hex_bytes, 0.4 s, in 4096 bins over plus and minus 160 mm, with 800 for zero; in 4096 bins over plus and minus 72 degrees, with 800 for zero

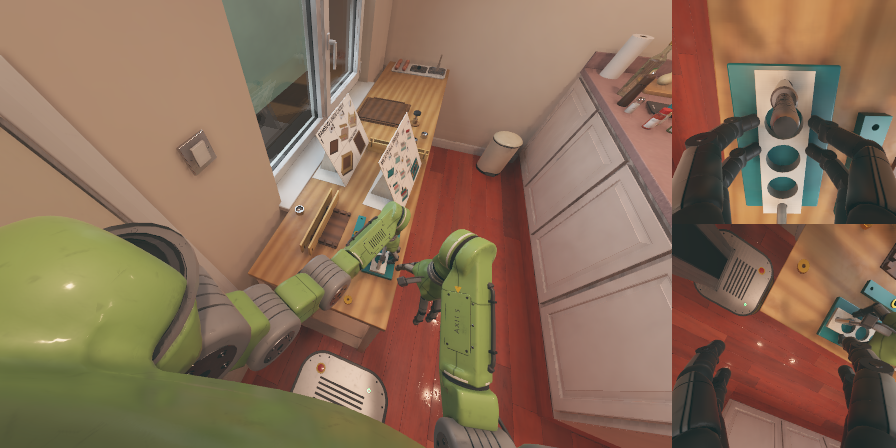R 214 617 214, -10 99 7, -18 -9 98, 126, tips 18 -74 147, 18 74 147, -18 74 147, -18 -74 147. L 178 792 422, 0 100 1, -95 0 32, 51, tips 18 33 146, 18 -34 146, -18 -34 146, -18 33 146. Base. Camera 1608, 0 81 59, 100 0 0

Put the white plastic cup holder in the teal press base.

8008008008008008000008008008008008008008008008008008008008008008008008008008BB8019788658006048A58006058A6800A028A7800800800
